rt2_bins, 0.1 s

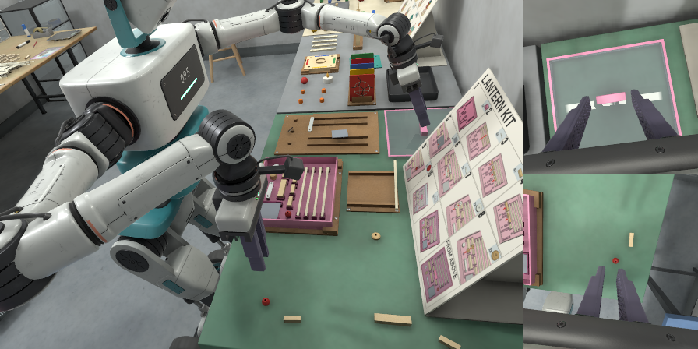R 365 -333 123, 0 0 -100, 2 -100 0, 20. L 694 245 57, 34 0 -94, 1 -100 0, 67. Base. Camera 548 -725 647, -27 74 -62, 96 22 -16

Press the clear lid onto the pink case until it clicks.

0 128 128 128 128 128 128 215 128 128 119 128 128 128 122 128 128 128
